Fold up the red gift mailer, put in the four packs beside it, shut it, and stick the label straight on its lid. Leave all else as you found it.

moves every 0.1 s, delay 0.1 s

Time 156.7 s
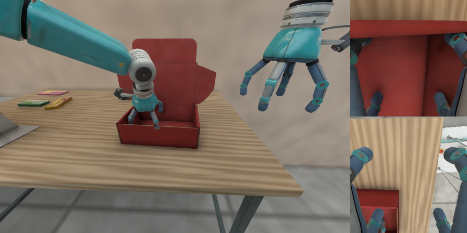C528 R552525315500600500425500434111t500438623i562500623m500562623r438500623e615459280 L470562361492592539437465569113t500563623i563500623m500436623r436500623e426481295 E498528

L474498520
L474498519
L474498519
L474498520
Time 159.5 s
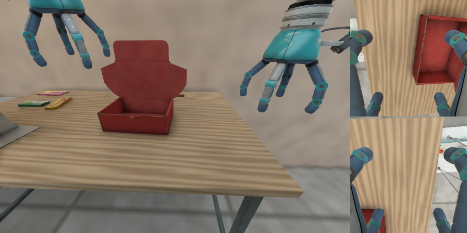C528 R552526315500600500425500434111t500438623i562500623m500562623r438500623e615459280 L442502326497599514431488571113t500563623i563500623m500437623r436500623e385442276 E498528

L489466460491498497500
L490466460491498498500e486484477
L491468463492499498500
L494479476
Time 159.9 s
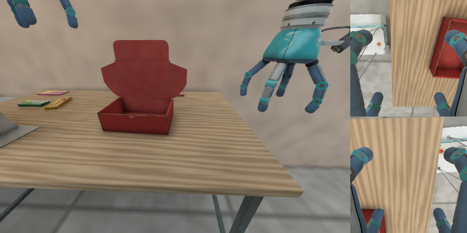C528 R552526315500600500425500434111t500438623i562500623m500562623r438500623e615459280 L438487309500600503428498570113t500563623i563500623m500437623r436500623e378435266 E498528

L497492491498500499500
hold
L501499501
hold
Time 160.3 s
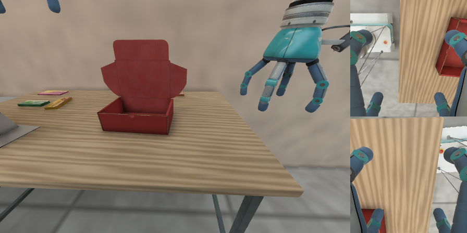C528 R552525315500600500425500434111t500438623i562500623m500562623r438500623e615459280 L437486307501600501428500570113t500563623i563500623m500437623r436500623e377435265 E498528

R500499500501500500500
R500499503502500500500
R499500507504501500500
R499500511507502501500
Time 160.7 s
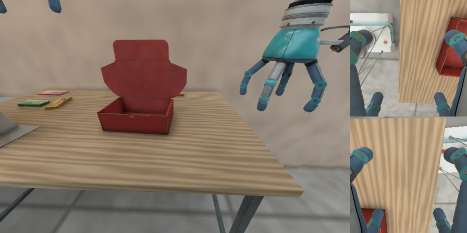C528 R552526317500600503425502434111t500438623i562500623m500562623r438500623e615459280 L437486307501600501428500570113t500563623i563500623m500437623r436500623e377435265 E498528

R499500515509502502500e499498500
R499499519511502502500e501498499
R499498523514502502500e501498499
R498498526516501503500e501499499
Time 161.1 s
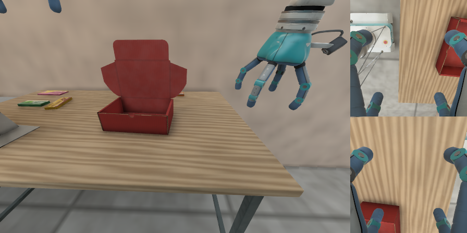C528 R552526326497598519423510437111t500438623i562500623m500562623r438500623e615458280 L437486307501600501428500570113t500563623i563500623m500437623r436500623e377435265 E498528

R496495528517500504500e501498499
R495493530519500505500e501499499
R494490531520499506500e501499499
R493487530521496506500e502498498
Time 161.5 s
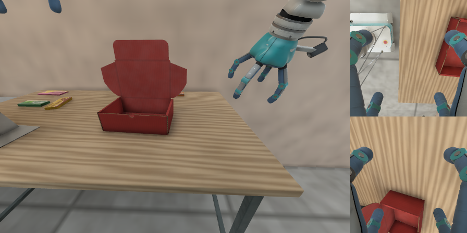C528 R550524340491589545422521441111t500438623i562500623m500562623r438500623e615458280 L437486307501600501428500570113t500563623i563500623m500437623r436500623e377435265 E498528

R490484530522494506500e501499499
R487482526522492507500e501500499
R484480522521490507500e502497498
R483479517520487507500e502498498
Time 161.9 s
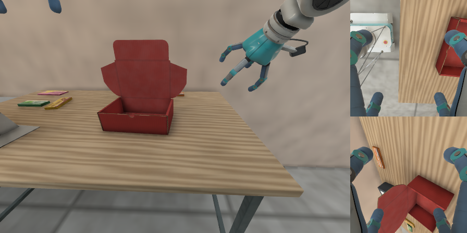C528 R544516352476569568426533441111t500438623i562500623m500562623r438500623e615457279 L437486307501600501428500570113t500563623i563500623m500437623r436500623e377435265 E498528

R481479512519484507500e502499498
R480478506518482507500e503498497
R483477500516481508500e507499494
R489475495512481510500e511498490
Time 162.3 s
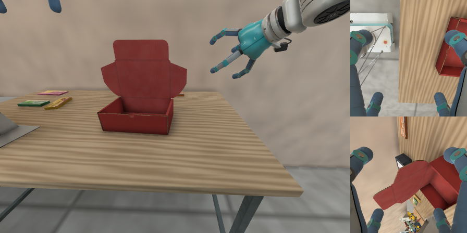C528 R535507356451546574438542433111t500438623i562500623m500562623r438500623e617455278 L437486307501600501428500570113t500563623i563500623m500437623r436500623e377435265 E498528

R500473492507482511500e516497485
R513471490502484512500e520497480
R526473488496487511500e523497475
R538477486491490508500e524495470
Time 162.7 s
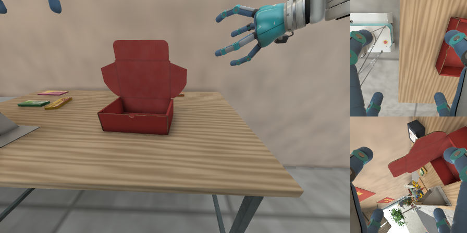C528 R539496352429533562448535422111t500438623i562500623m500562623r438500623e625454269 L437486307501600501428500570113t500563623i563500623m500437623r436500623e377435265 E498528

R547481484487493505500e524495467
R555484481484496502500e523495464
R561490478481500498500e521495462
R566494475478504495500e518495462
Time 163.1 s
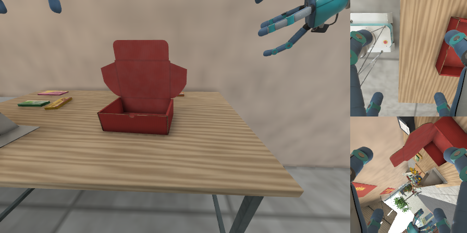C528 R562490344425544549452514413111t500438623i562500623m500562623r438500623e634451254 L437486307501600501428500570113t500563623i563500623m500437623r436500623e377435265 E498528

R570498472476508493500e515495463
R573501468475512491500e512494463
R575502465475515490500e510495463
R576501462475519489500e507495466
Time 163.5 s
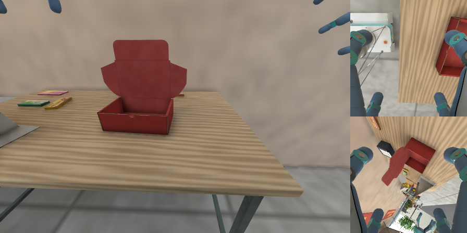C528 R594491330439568540438490422111t500438623i562500623m500562623r438500623e640449237 L437486307501600501428500570113t500563623i563500623m500437623r436500623e377435265 E498528

R575500459475522489500
R572498456476524489500
R567495453478526489500
R562493451479527489500
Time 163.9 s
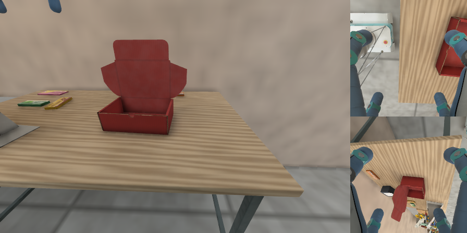C528 R626491311465589530413481455111t500438623i562500623m500562623r438500623e641447222 L437486307501600501428500570113t500563623i563500623m500437623r436500623e377435265 E498528

R557492451481527490500
R550491453483526491500
R542490455485524492500
R535489458487522493500
